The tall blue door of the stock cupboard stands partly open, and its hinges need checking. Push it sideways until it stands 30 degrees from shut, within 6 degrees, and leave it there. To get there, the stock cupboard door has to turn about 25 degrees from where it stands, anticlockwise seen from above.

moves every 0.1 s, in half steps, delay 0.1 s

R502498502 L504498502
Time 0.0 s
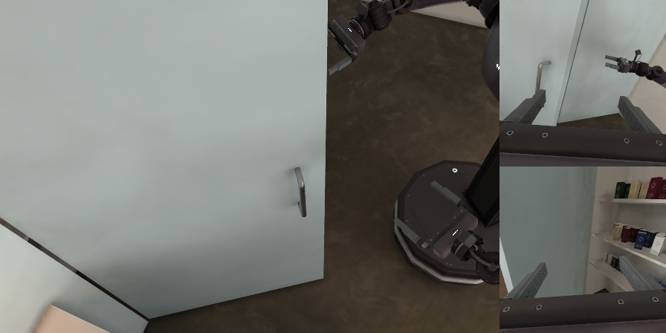C562 R511792486416507446446485583110e639804547 L560785370439512578576480562110e683763322

R499510492502500496500
R496530478507500490500
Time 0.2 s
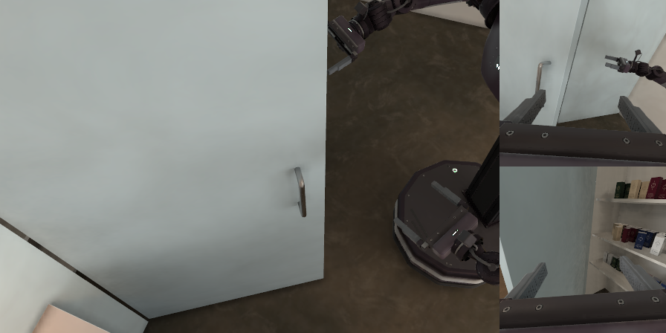C562 R510793486416508447446485583110e639804547 L561785370439512578576480562110e683763322

R493548461511500483500
R492562447516500477500
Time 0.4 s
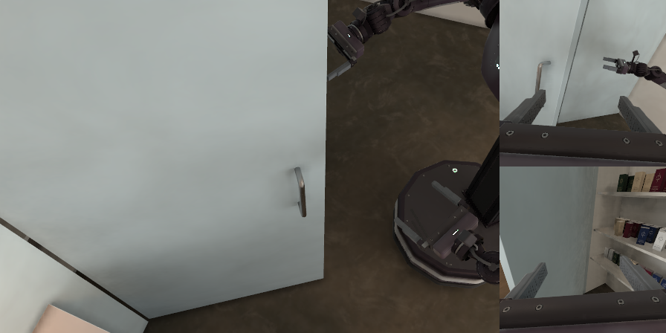C562 R510797483416513447445485582110e637804548 L561785370439512578576480562110e683763322

R497570436518502475500
R503574428520502473500
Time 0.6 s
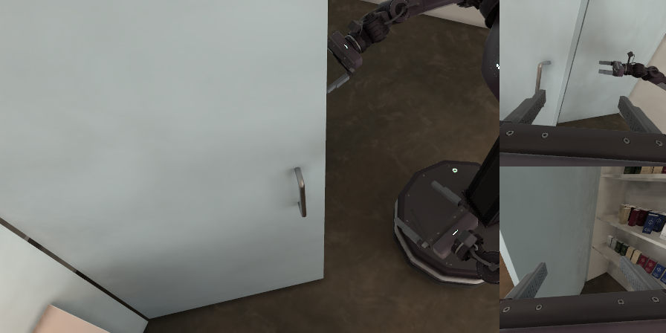C562 R508805476418525448444485582110e632805549 L561785370439512578576480562110e683763322

R511574425520502473500e439526478
R518570423520502475500e447532462
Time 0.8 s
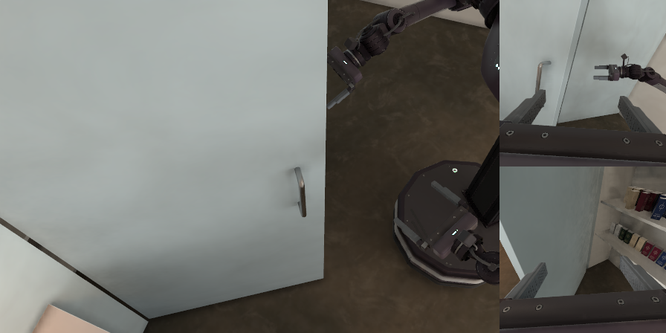C562 R509813468421537451443484581110e625806548 L560785370439512578576480562110e683763322

R526564420518502477500e451532454
R530562420518502479500e453532451
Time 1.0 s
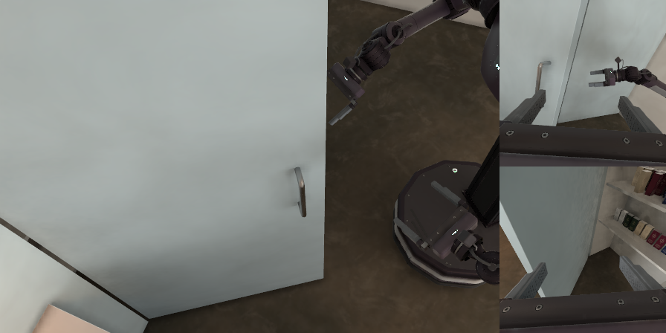C562 R511821459424547455443484580110e619810544 L560785370439512578576480562110e683762322

R532560418517502481500e439520461
R534556416517502483500e413498478
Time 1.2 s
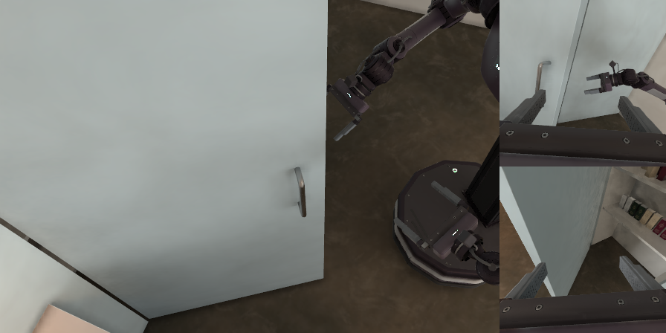C562 R514828449428556459442483580110e614813539 L561785370439512578576480562110e683762322

R536552416515502487500e397482483 L502498502
R538552417511502491500e400482471
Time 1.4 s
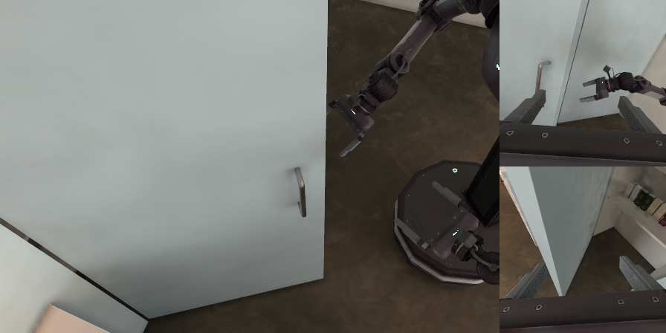C562 R517834440431563464442481579110e605813537 L561785370439512578576480562110e683762322

R540552417508502495500e405486451
R540548413508502499500e409486433
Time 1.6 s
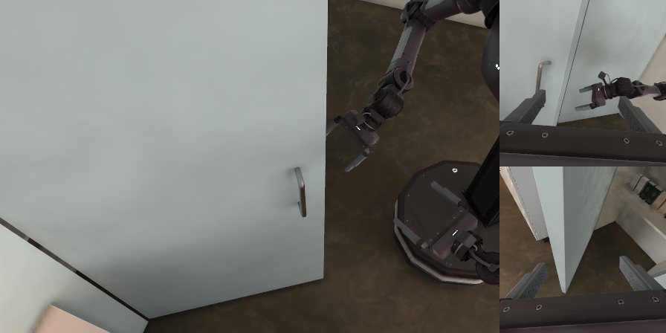C562 R522841428432566469443479579110e588810531 L560785370439512578576480562110e683763322

R538544413508502503500e414482418
R534546412510502503500e423480404
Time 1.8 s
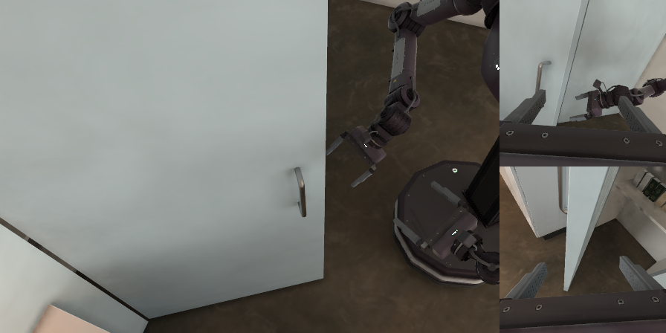C562 R525845421432567471444477579110e583809527 L560785370439512578576480562110e683763322

R530548414510504503500e446490392
R524548414512504505500e474504384
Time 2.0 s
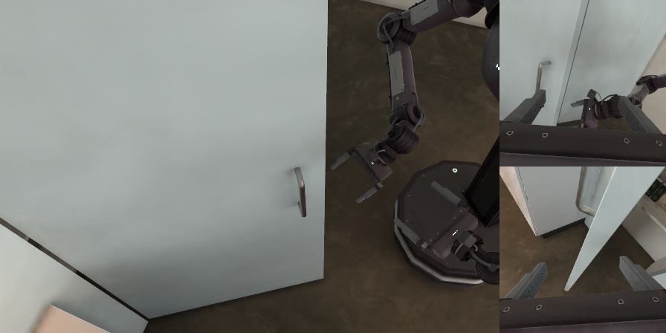C562 R528851411430567475445472579110e573806517 L560785370439512578576480562110e683762322

R512550415514504503500e500510384
R498552418514504503500e518512385
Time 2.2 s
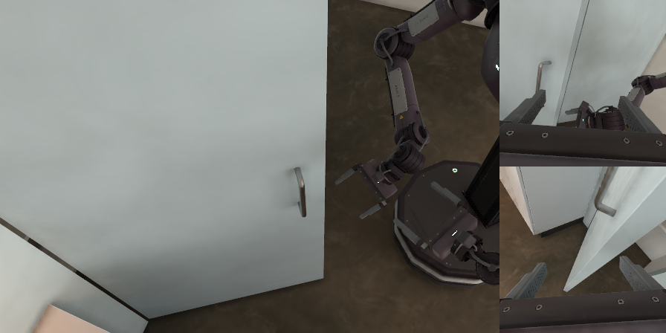C562 R530856401428567479447468579110e570806504 L560785370439512578576480562110e683763322

R475556428514504503500
R452558442516504503500
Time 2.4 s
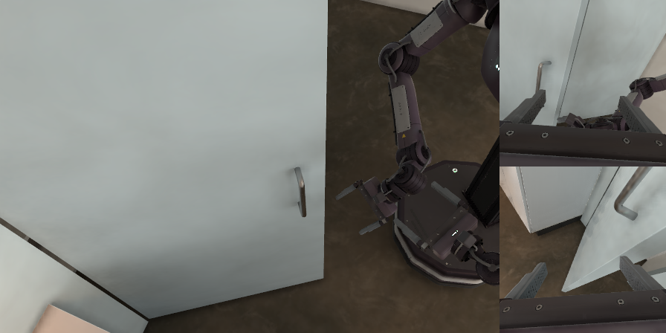C562 R527864390427566486450461577110e573808484 L561785370439512578576480562110e683762322

R438552463514504501500
R433546483510504499500
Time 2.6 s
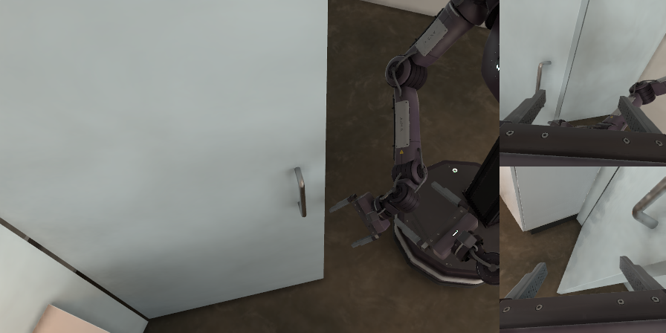C562 R522869386426566491452457576110e575807479 L561785370439512578576480562110e683762322

R438536498508502499500
R452526505506502498500
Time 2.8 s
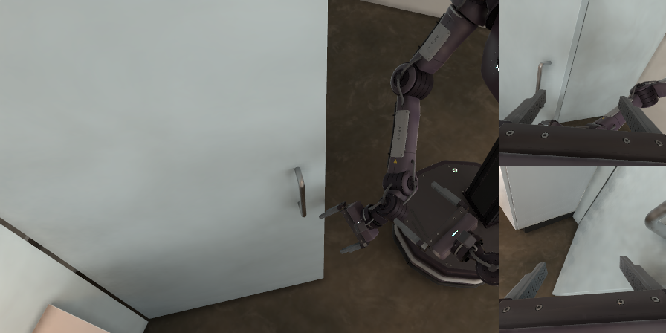C562 R514873384426567495453454575110e577806470 L560785370439512578576480562110e683763322

R471514506
R492504505
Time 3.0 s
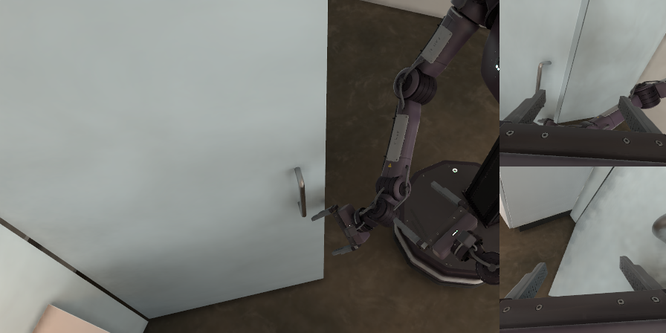C562 R509876384426567497454452575110e578804465 L560785370439512578576480562110e683763322

R500500504
hold
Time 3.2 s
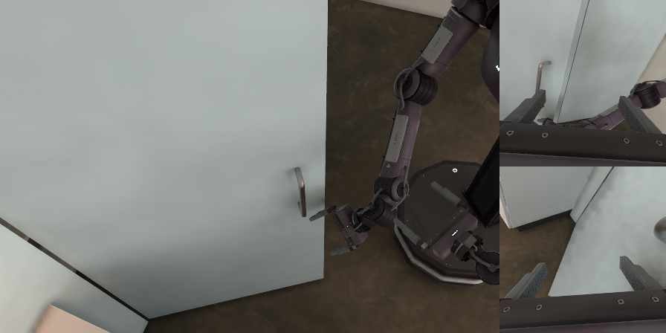C562 R508876384426567497454452575110e579803464 L560785370439512578576480562110e683762322

hold
R501498512
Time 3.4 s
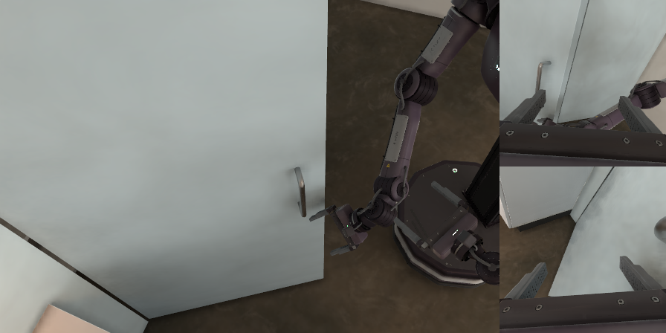C562 R508876384426567497453452575110e579803464 L560785370439512578576480562110e683762322

R498498524
R496498534
